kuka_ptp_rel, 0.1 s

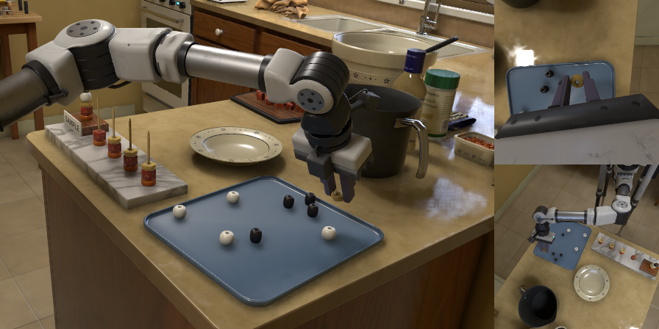R joints -14 109 91 86 99 85 -79, 831 -266 68, 46 6 -88, 12 -99 0, 24. Torso joints 565. Camera 142 -720 466, 66 63 -41, 71 -70 7

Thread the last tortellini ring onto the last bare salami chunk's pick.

PTP_REL {A1 -4.98, A2 -0.50, A3 -2.71, A4 4.02, A5 -0.71, A6 -1.23, A7 5.38}
GRIP(21.1)
